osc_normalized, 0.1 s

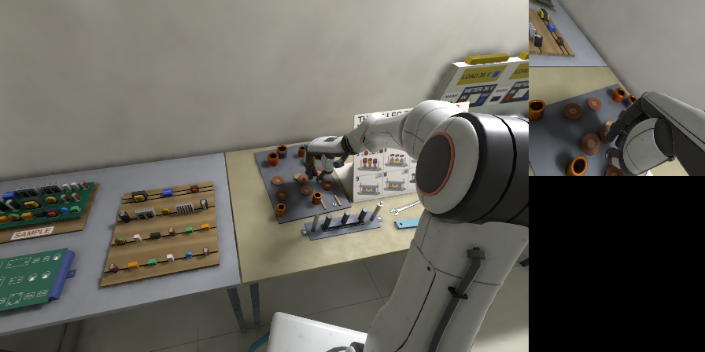R 639 122 82, 0 0 -100, 62 79 0, 8, tips 21 50 177, 34 79 179, 9 80 178, -14 57 94, -30 55 85. Base. Camera 20 174 711, 67 15 -73, 22 -98 0

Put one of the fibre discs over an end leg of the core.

[0.000, 0.000, 0.000, 0.000, 0.000, 0.000, 1.00, 0.000, 0.009, 0.000, 0.000, 0.000, 0.000, 0.000, -0.011, 0.000, 0.000, 0.000, 0.000, 0.000, 0.000, 0.000, 0.000, 0.000, 0.000]
